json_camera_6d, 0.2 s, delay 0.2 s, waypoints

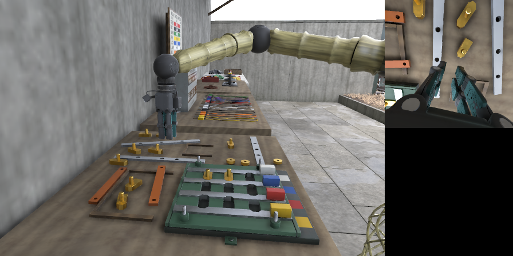R -88 17 1013, 0 97 25, 31 -24 92, 24. Base. Camera 373, 1 -97 -26
{"arm": {"position": [-0.088, 0.017, 1.013], "rotation": [-0.949, -0.081, 0.304, 0.315, -0.239, 0.919], "gripper": 0.024}, "base": [0.000, 0.000, 0.000]}

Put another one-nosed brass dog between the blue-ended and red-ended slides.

{"arm": {"position": [-0.120, 0.034, 1.053], "rotation": [-0.857, -0.144, 0.494, 0.515, -0.216, 0.830], "gripper": 0.024}, "base": [0.000, 0.000, 0.000]}
